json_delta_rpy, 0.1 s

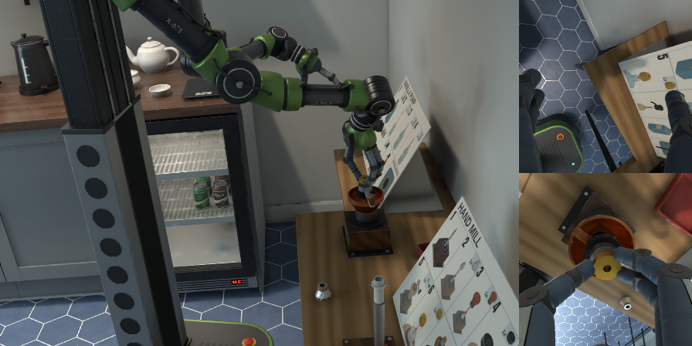R 562 24 196, 10 -6 -99, 82 -56 11, 19, tips 0 -19 144, 12 17 146, -12 18 146. L 393 571 228, 38 18 -91, 88 -37 30, 126, tips 0 75 145, 12 -74 147, -12 -74 147. Base. Camera 669 -1432 974, -23 86 -45, 97 20 -10

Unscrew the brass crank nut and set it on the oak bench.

{"right": {"position": {"x": -0.3, "y": -0.2, "z": 0.0}, "rotation": {"roll": -0.2, "pitch": -0.3, "yaw": 11.2}, "grip": 0.03}}
